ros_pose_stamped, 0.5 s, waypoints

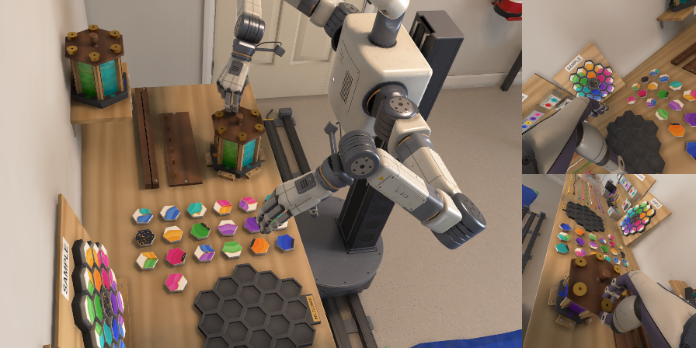R 440 -27 163, -1 0 -100, 54 84 0, 18, tips 14 30 124, 24 64 125, 6 62 125, -9 41 58, -21 40 53. L 429 498 308, 0 0 -100, -100 0 0, 96, tips 15 12 123, 21 -106 124, 4 -106 125, -13 -107 122, -28 -104 102. Base. Camera 723 1140 1197, -22 -64 -74, -97 21 11
right_pose: {position: {x: 0.4397, y: -0.0269, z: 0.1632}, orientation: {x: -0.283, y: -0.959, z: 0.002, w: 0.003}}
right_gripper: {position: 0.0177}
right_thumb: {thumb_x: 0.0139, thumb_y: 0.0303, thumb_z: 0.1241}
right_index: {index_x: 0.0242, index_y: 0.0635, index_z: 0.1252}
right_middle: {middle_x: 0.0060, middle_y: 0.0625, middle_z: 0.1250}
right_ring: {ring_x: -0.0094, ring_y: 0.0405, ring_z: 0.0579}
right_little: {little_x: -0.0210, little_y: 0.0400, little_z: 0.0527}
left_pose: {position: {x: 0.4294, y: 0.4984, z: 0.3077}, orientation: {x: 0.707, y: -0.707, z: 0.000, w: 0.000}}
left_gripper: {position: 0.0960}
left_thumb: {thumb_x: 0.0151, thumb_y: 0.0120, thumb_z: 0.1231}
left_index: {index_x: 0.0211, index_y: -0.1057, index_z: 0.1242}
left_middle: {middle_x: 0.0040, middle_y: -0.1062, middle_z: 0.1253}
left_ring: {ring_x: -0.0125, ring_y: -0.1069, ring_z: 0.1215}
left_little: {little_x: -0.0281, little_y: -0.1044, little_z: 0.1022}
base: {forward: 0.0000, left: 0.0000, turn_left: 0.000}

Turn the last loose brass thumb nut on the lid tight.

right_pose: {position: {x: 0.4388, y: -0.0248, z: 0.1638}, orientation: {x: -0.704, y: -0.710, z: 0.003, w: 0.001}}
right_gripper: {position: 0.0028}
right_thumb: {thumb_x: 0.0161, thumb_y: 0.0386, thumb_z: 0.1220}
right_index: {index_x: 0.0236, index_y: 0.0595, index_z: 0.1239}
right_middle: {middle_x: 0.0056, middle_y: 0.0592, middle_z: 0.1236}
right_ring: {ring_x: -0.0104, ring_y: 0.0417, ring_z: 0.0566}
right_little: {little_x: -0.0209, little_y: 0.0408, little_z: 0.0520}
left_pose: {position: {x: 0.4284, y: 0.4992, z: 0.3080}, orientation: {x: 0.707, y: -0.707, z: 0.000, w: 0.000}}
